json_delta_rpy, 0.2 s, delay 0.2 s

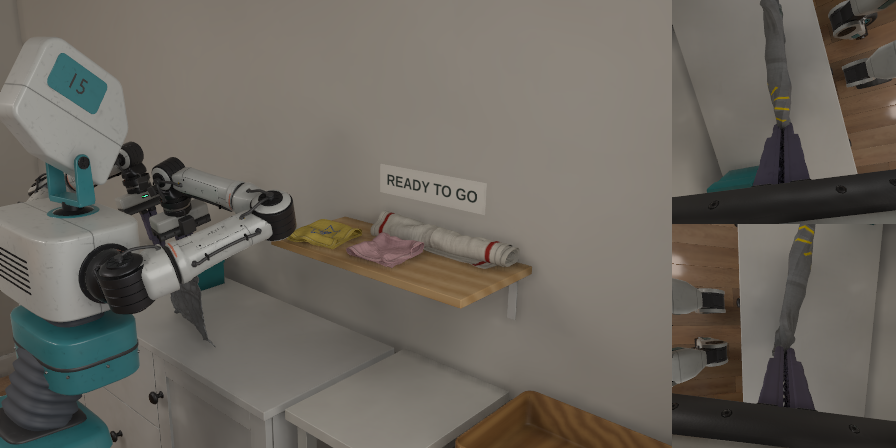R 347 7 253, 23 10 -97, 97 -14 21, 3. L 382 201 252, 19 -17 -97, -97 14 -21, 3. Base. Camera -529 -1360 839, 68 68 -29, 71 -71 -1

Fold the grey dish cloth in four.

{"right": {"position": {"x": 2.6, "y": 0.2, "z": 18.4}, "rotation": {"roll": -0.3, "pitch": -1.0, "yaw": 3.2}, "grip": 0.04}, "left": {"position": {"x": -9.3, "y": 2.1, "z": 18.7}, "rotation": {"roll": -0.3, "pitch": -0.8, "yaw": 3.6}, "grip": 0.04}}
